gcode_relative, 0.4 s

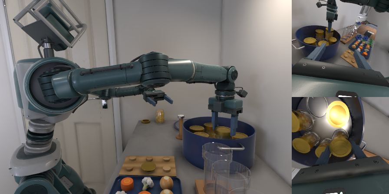R 594 -409 150, 0 0 -100, 8 -100 0, 64. L 511 -111 218, -2 -97 -24, -100 2 1, 90. Base. Camera 59 -831 392, 44 88 -17, 89 -45 -4

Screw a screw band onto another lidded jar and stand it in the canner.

T1 G91 G1 X0.1 Y-0.1 Z-30.8 A0.0 B0.0 C0.0 S56.3
